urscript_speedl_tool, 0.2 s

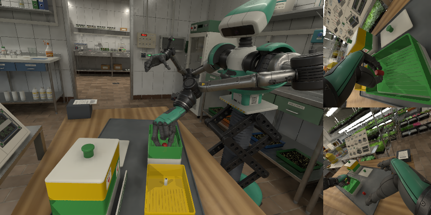R -11 112 941, 19 48 -85, -97 -4 -24, 96, tips 15 -12 123, 21 106 124, 4 106 125, -13 107 122, -28 104 102. L 28 317 498, 6 94 -32, 91 8 40, 13, tips 15 -31 125, 24 -59 126, 6 -58 125, -10 -43 56, -22 -41 51. Camera 388, 2 34 94, 100 -6 0

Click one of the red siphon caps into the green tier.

speedl(in_tool([0.000, 0.000, 0.000, 0.00, 0.00, 0.00]), a=5) # right
rq_move(0) # right
set_thumb([0.000, 0.000, 0.000]) # right
set_index([0.000, 0.000, 0.000]) # right
set_middle([0.000, 0.000, 0.000]) # right
set_ring([0.000, 0.000, 0.000]) # right
set_little([0.000, 0.000, 0.000]) # right
speedl(in_tool([-0.009, -0.001, -0.028, 0.00, 0.20, -0.02]), a=5) # left
rq_move(213) # left
set_thumb([-0.001, 0.011, 0.000]) # left
set_index([0.001, -0.008, 0.000]) # left
set_middle([0.000, -0.012, 0.000]) # left
set_ring([0.000, 0.000, 0.000]) # left
set_little([0.000, 0.000, 0.000]) # left
